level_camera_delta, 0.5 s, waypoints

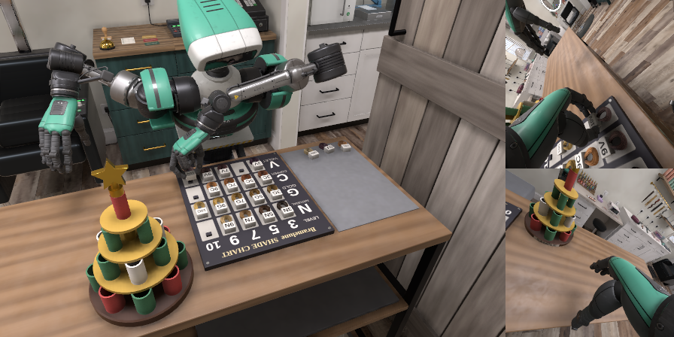R -437 480 708, 0 100 -1, -4 -1 -100, 96, tips 15 -12 123, 21 106 124, 4 106 125, -13 107 122, -28 104 102. L -180 595 787, 6 98 -17, 94 0 34, 24, tips 15 -27 124, 24 -66 125, 7 -67 125, -10 -42 56, -22 -42 51. Base. Camera 1503, 0 60 80, 100 0 0

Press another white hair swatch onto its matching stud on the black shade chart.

R500500500 L498510493500499500484t501487497i499507499m499506499r500499500l500500500 B500500500
